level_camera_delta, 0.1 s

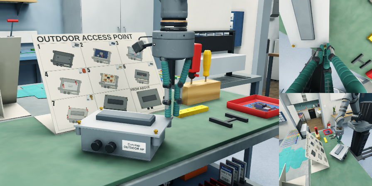R 80 218 706, 0 100 0, -39 0 92, 11. Camera 314, 0 24 97, 100 -1 0

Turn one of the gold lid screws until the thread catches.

R499501501500500500499
